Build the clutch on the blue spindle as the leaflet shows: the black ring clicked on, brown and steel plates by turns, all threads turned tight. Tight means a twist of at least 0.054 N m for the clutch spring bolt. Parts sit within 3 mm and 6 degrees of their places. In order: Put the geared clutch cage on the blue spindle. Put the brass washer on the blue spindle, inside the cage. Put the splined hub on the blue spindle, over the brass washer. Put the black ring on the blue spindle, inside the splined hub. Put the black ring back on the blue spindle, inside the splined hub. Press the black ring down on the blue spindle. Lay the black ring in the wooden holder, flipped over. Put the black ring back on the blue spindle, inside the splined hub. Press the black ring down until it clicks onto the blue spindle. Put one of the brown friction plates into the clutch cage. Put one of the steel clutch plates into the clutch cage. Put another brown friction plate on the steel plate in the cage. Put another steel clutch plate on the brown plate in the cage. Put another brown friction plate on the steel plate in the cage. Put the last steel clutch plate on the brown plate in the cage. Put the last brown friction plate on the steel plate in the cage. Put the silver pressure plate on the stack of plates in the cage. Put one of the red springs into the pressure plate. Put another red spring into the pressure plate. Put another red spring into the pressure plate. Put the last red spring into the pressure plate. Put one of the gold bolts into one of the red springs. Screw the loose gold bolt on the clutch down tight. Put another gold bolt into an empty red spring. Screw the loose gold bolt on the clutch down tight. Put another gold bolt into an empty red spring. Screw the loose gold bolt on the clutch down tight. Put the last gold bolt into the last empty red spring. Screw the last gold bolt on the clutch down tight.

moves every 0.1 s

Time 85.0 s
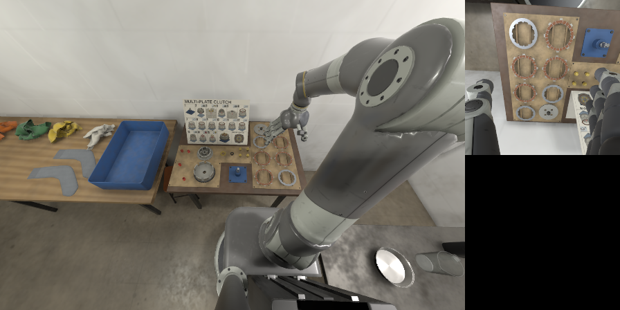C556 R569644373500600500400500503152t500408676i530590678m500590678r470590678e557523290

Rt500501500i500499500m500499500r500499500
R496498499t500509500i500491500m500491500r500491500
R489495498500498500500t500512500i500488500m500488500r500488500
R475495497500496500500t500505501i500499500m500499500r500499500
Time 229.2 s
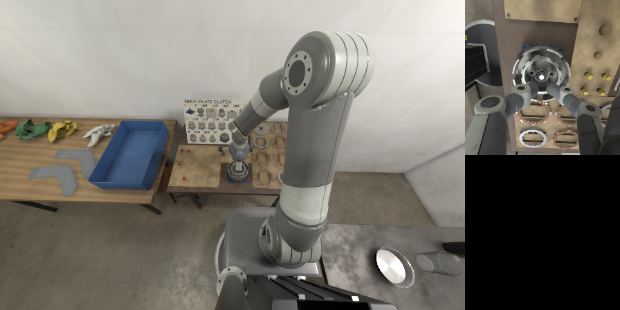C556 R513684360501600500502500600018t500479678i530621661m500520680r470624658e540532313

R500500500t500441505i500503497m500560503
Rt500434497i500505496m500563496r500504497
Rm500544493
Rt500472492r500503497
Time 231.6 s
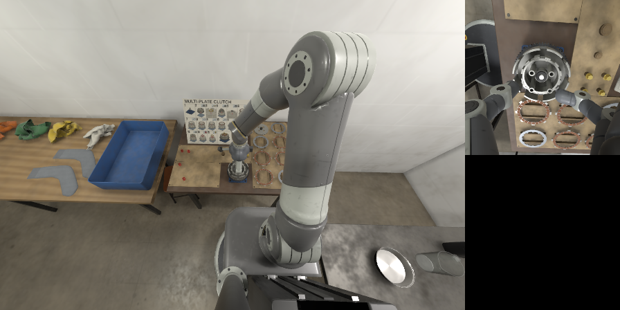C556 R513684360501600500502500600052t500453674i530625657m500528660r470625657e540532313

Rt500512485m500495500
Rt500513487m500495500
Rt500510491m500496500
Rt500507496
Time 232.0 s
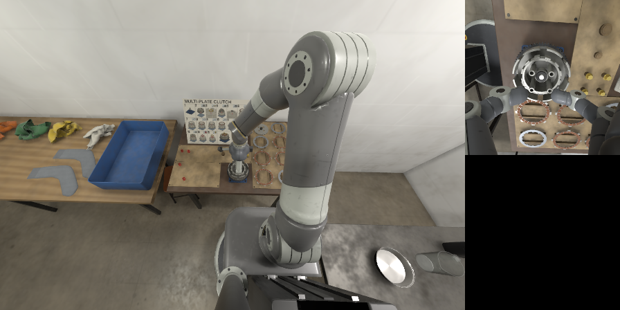C556 R513684360501600500502500600032t500468658i530625657m500522660r470625657e540532313

Rt500505499
Rt500505501
Rt500503501m500499500
Rt500504499i500497502m500495498r500497502
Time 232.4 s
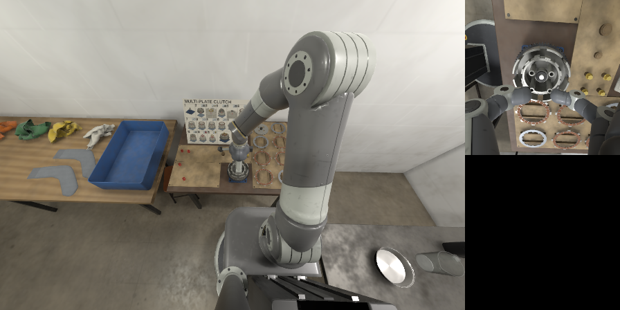C556 R513684360501600500502500600026t500472658i530625657m500522660r470625657e540532313

Rt500503500i500499500m500501500r500500501
Rt500503499i500499501m500496499r500499501
Rt500502500i500502498m500502501r500502499
R500501500
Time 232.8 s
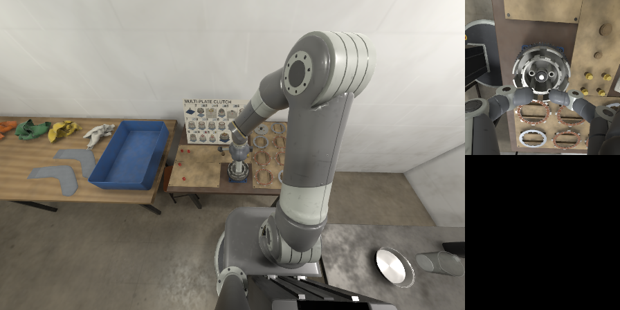C556 R513684360501600500502500600022t500475658i530624658m500520660r470625657e540532313

R500507500i500501499m500503501
R501514500
R501521500
R500523500
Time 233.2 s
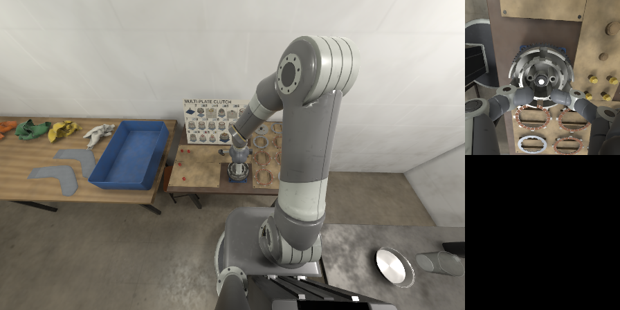C556 R513691360501600499502500600023t500475658i530625657m500522660r470625657e539535318

R500521500
R500517500
R500511500
R500506500
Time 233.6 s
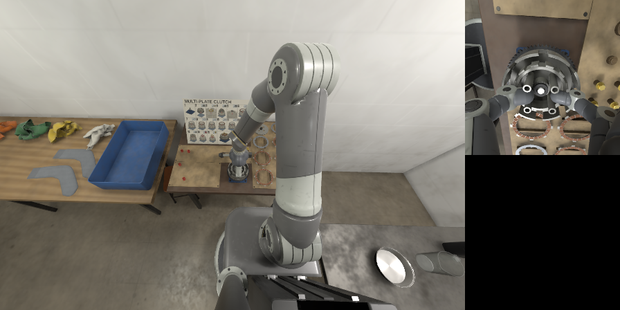C556 R513698360501600500502500600023t500475658i530625657m500522660r470625657e537540324

R500503500
R500503499
hold
hold
hold
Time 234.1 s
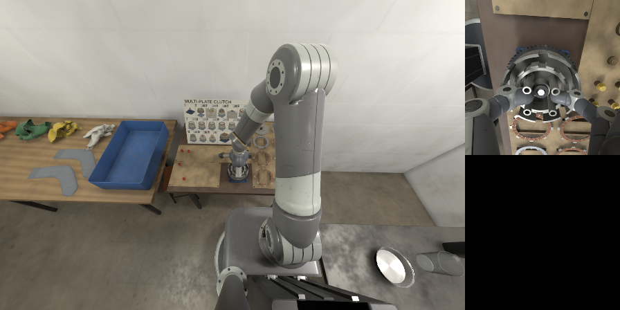C556 R513698360501600500503500600023t500476657i530625657m500522660r470625657e536540324

Rt500505500m500496500
hold
Rm500495500
Rt500499500m500496500
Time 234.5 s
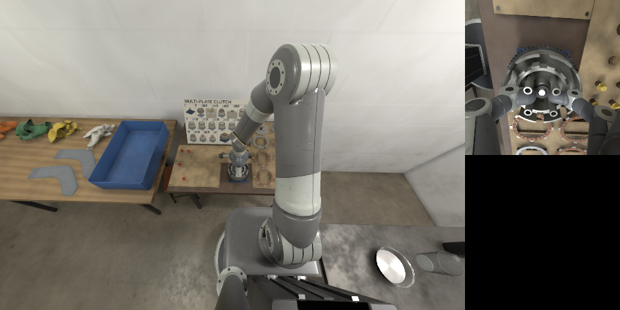C556 R513698360501600500502500600016t500479658i530625657m500518660r470625657e536540325

Rt500499500m500499500
Rt500501499i500496504m500497498r500497502
Ri500493506r500494505
R501499500t500503499i500493506m500497498r500493506
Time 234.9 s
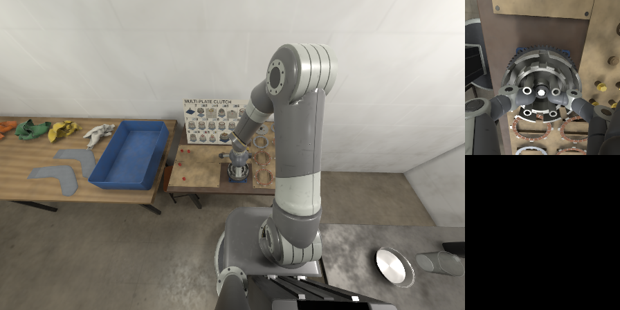C556 R513698360501600500502500600016t500478657i530620661m500518660r470621660e536540325

Ri500492506r500492506
R500498500i500492506m500497499r500492506
R500498500i500492506r500493505
Ri500492505r500493504
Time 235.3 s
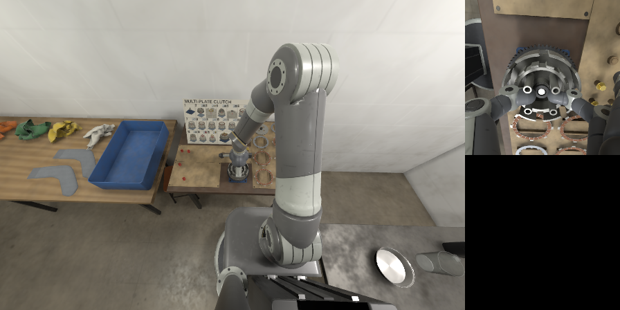C556 R513698360501600500502500600016t500478658i530611668m500518660r470612667e536540324

hold
Rm500496498r500495503
Ri500498501
R500498501
R500495501
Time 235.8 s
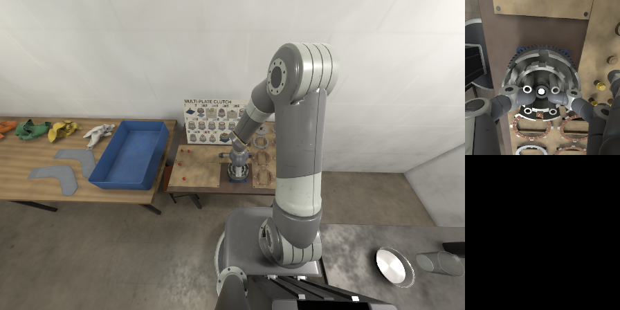C556 R513697360501600500502500600016t500478658i530606670m500517660r470606671e536540324

R500491500
R500486499
R500479500500499500500
R500471500
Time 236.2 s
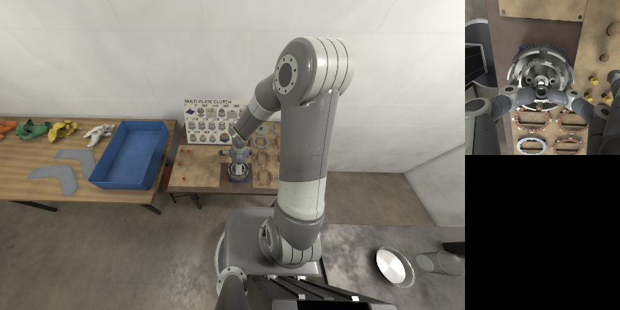C556 R513690360501600500502500600016t500478658i530606670m500517660r470606671e538536319

R500473499500496502500
R499483499499491503500
R498493499499486504500
R496498500499481507500
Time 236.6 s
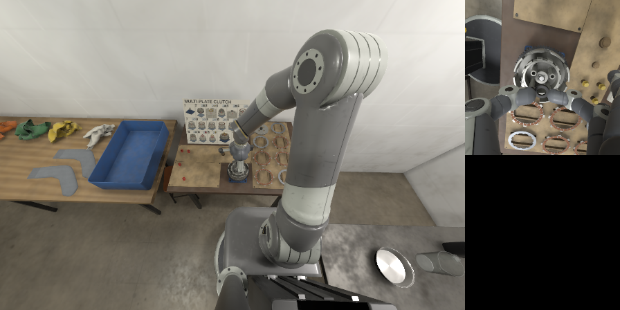C556 R512683359495600499485500599016t500478658i530606670m500517660r470606671e544532313

R495500498497475509500e531508511
R494501498496470510500e536513516
R493501499495467510500e536517520
R491501499493466510500e532522523
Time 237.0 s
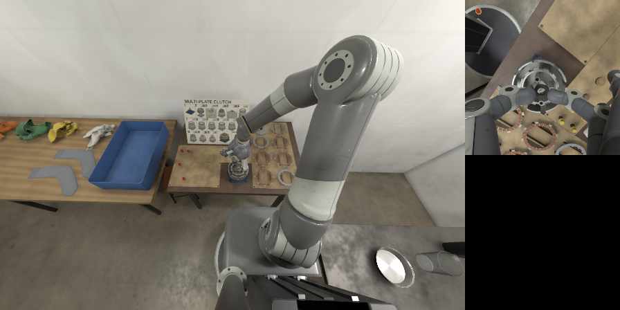C556 R509683358484598488441501581016t500478658i530606671m500517660r470606671e558537319

R489501499492466509500e526526526
R488501498491465508500e517529529
R486501498490465507500
R483501497489465505500
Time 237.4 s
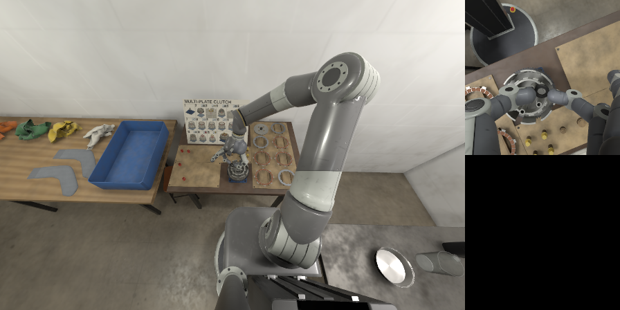C556 R503683357485593465408500539016t500478658i530606671m500517660r470606671e565549331

R482501496488465503500
R480501495488466502500
R479501495488466501500
R479501494488465499500
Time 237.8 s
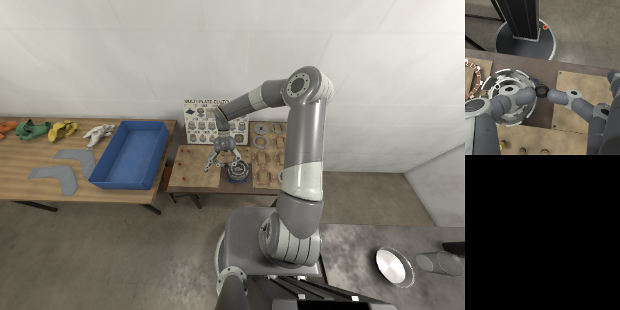C556 R495683355507584446401500487016t500478658i530606671m500517660r470606671e555563345

R478502493489465497500
R478502493489465495500
R479501493490465493500
R480501493491465492500
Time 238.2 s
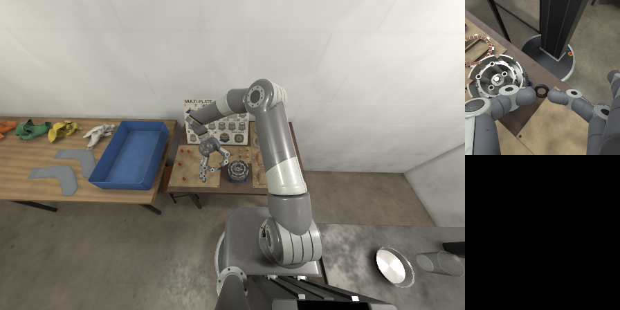C556 R486684352543573446422500438016t500478658i530606671m500517660r470606671e530574350

R481501492492465491500
R483501492493464490500
R485501493495464489500
R486501493496465489500
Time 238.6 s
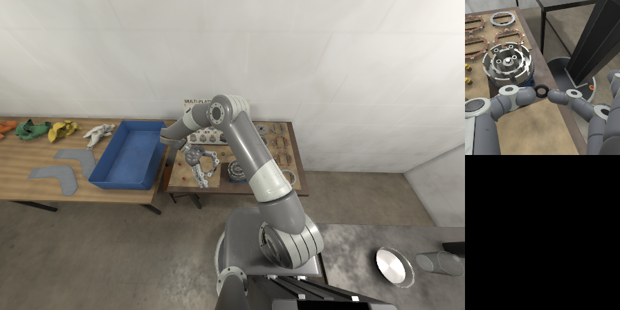C556 R480684350575559471465500406016t500478658i530606671m500517660r470606671e502580344

R488501493497465488500e451506471
R491501493499464488500e456503469
R493505494501466489500e463502470
R494511495502471490500
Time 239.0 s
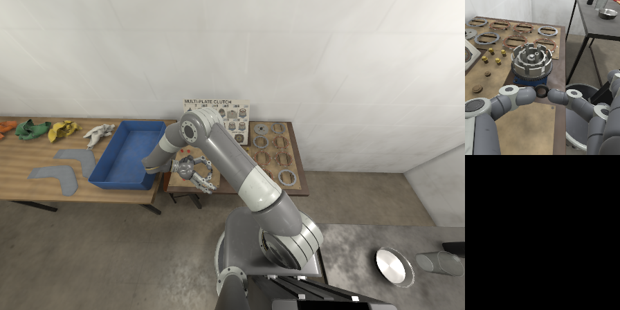C556 R476685348588545513515500401016t500478658i530606671m500517660r470606671e483582331

R496523496502476492500
R497535497501482494500
R498541497501488497500
R499541499501493499500e489534500
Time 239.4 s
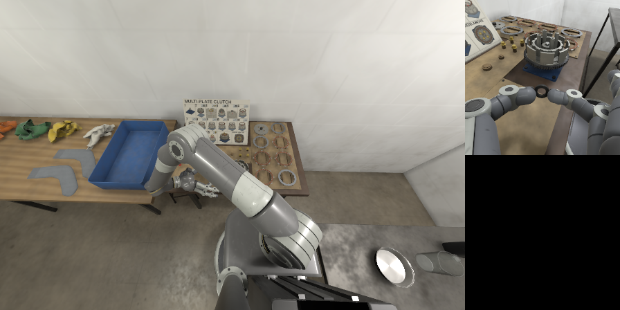C556 R474701347586537535538500408016t500478658i530606671m500517660r470606671e472592324

R501533500
R501523500500499500500
R500513500
R500508500
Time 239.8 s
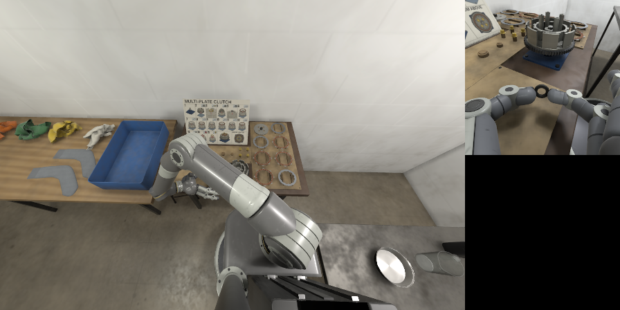C556 R474710347586536537539500408016t500478658i530606671m500517660r470606671e470602325

R501505500
hold
R500500500
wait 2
R500502500t500503498m500497499
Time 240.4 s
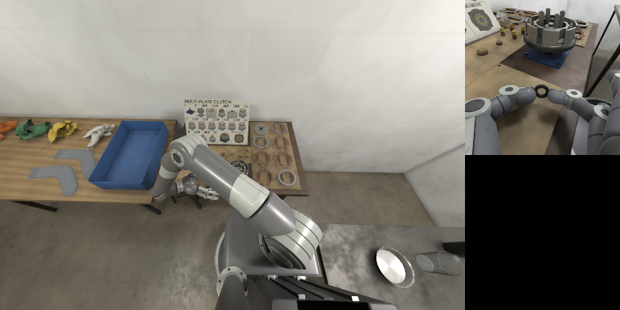C556 R474711347585537537540500408016t500478658i530606671m500517660r470606671e469603325

R500505500
R500506500
R500505500
R501503500
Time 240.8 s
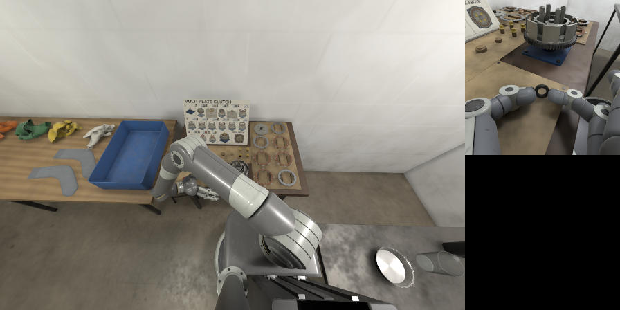C556 R474713347586537537539500408016t500479657i530606671m500518660r470606671e469605324

R501502499
R499501499
R498501499
R498501499
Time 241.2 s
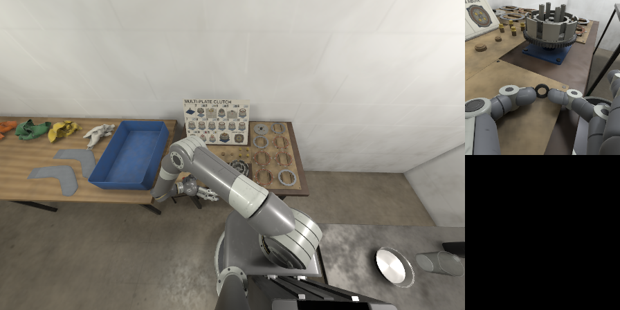C556 R474714347585537537540500408016t500479657i530606671m500518660r470606671e469606324

R498501499
hold
hold
hold
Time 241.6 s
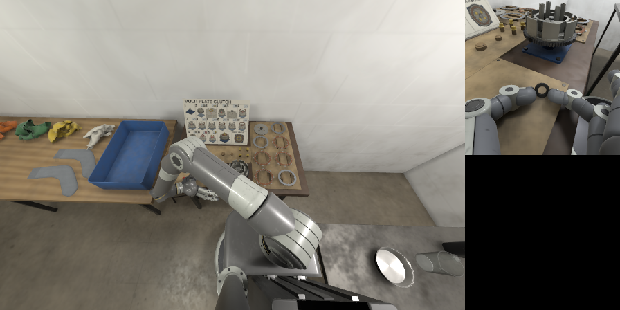C556 R473714346585537537540500408016t500479657i530606671m500518660r470606671e468606324

R499500500
R498500499
R497501498
R496501498
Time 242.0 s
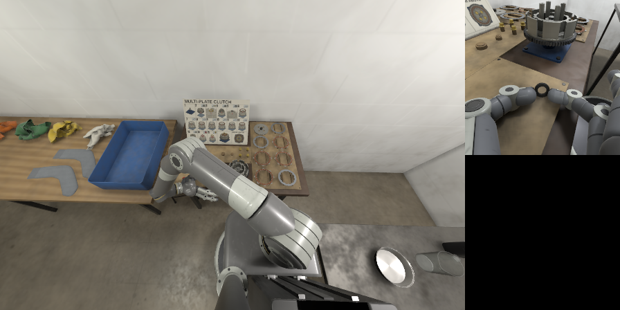C556 R472714346585537537540500408016t500479657i530606671m500518660r470606671e468606323

hold
hold
hold
R498500499
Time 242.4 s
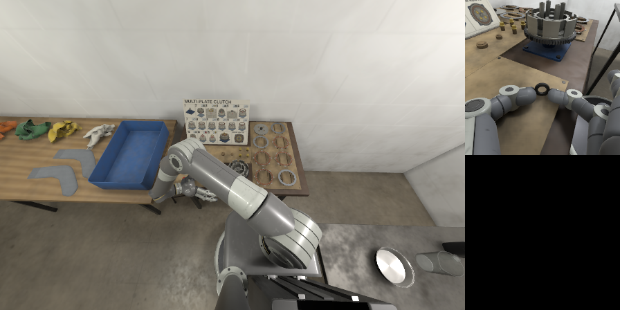C556 R472714346585537537540500408016t500479657i530606671m500518660r470606671e467607323

R496500498
R496500498
R496500498
hold
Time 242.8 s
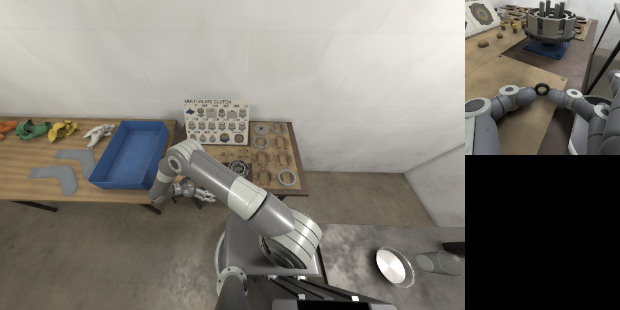C556 R470714345585537537539500408016t500479657i530606671m500518660r470606671e466607322

hold
hold
R502498501500500502500
R505495502499500503500e510489511
